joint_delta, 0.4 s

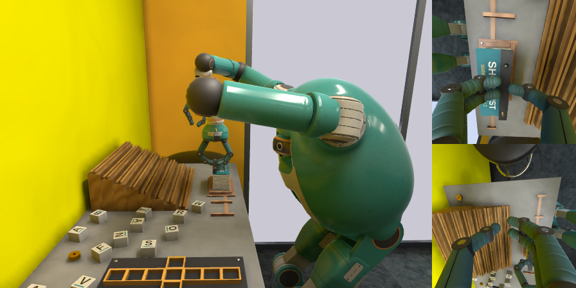R joints 126 93 -75 124 106 -91 -117, 436 -264 203, 17 -1 -99, -98 5 -17, 11, tips 0 -15 145, 12 13 146, -12 14 146. L joints 125 33 -80 109 -80 84 100, 368 -57 87, 0 1 -100, 100 -5 0, 11, tips 0 15 130, 12 -12 131, -12 -12 131. Torso joints 384. Base. Camera 423 943 414, -5 -97 -24, -100 6 -1

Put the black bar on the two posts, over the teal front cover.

R500499500500500500500500t500501500i500499500m500500500 L492508502507496491498489t500490494i500507497m500509496 B500500500
